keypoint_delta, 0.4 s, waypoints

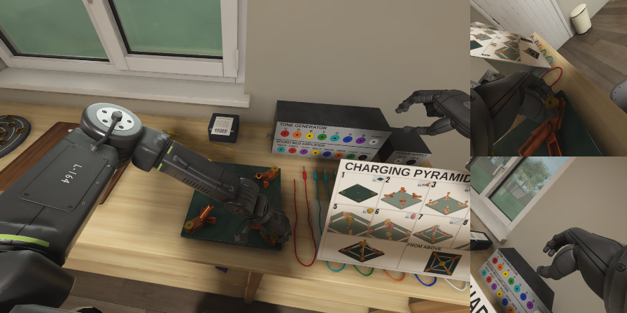R 348 258 335, -19 76 62, -22 -64 73, 28, tips 13 19 105, 20 59 105, 5 60 105, -8 34 55, -18 33 50. L 110 588 220, 0 100 0, -99 0 14, 20, tips 11 -23 104, 20 -56 105, 4 -55 105, -9 -35 47, -18 -35 43. Base. Head 8 48. Camera 630, 0 74 67, 100 0 0

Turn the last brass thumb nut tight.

R500500500500500501500500501t500500500i500499500r500500499l500500500 L500499500490500502511500499t500506500i500494500m500494500r500501503l501501501 B500500500 E501500
